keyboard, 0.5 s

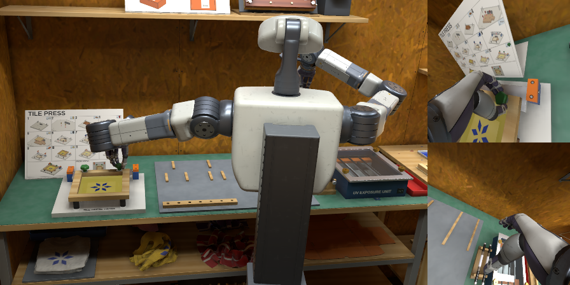R 363 463 1789, 0 100 0, 4 0 100, 96, tips 15 -12 123, 21 106 124, 4 106 125, -13 107 122, -28 104 102. L -364 770 1722, 0 100 -1, 75 0 -66, 28, tips 16 -26 124, 24 -69 125, 5 -69 125, -10 -41 58, -22 -41 53. Base. Camera 869, 1 36 93, 100 -4 0

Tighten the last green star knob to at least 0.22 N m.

L> s1 e37 x15
